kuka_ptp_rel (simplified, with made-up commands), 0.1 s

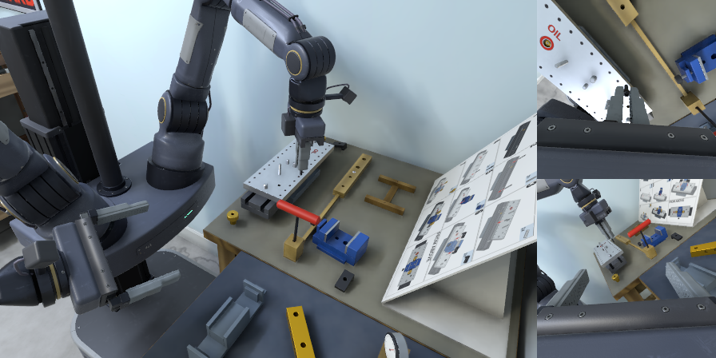R joints 15 9 -20 116 63 85 70, 395 -207 149, 34 93 -17, 83 -38 -40, 110. L joints -28 21 -12 90 -16 76 65, 454 150 111, 0 1 -100, 69 -72 -1, 8. Torso joints 405. Base. Camera 729 -433 547, -42 68 -60, 84 54 2

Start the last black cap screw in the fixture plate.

L: PTP_REL {A1 -2.20, A2 -0.41, A3 -0.57, A4 1.58, A5 0.23, A6 -0.78, A7 8.34}
L: GRIP(0.0)
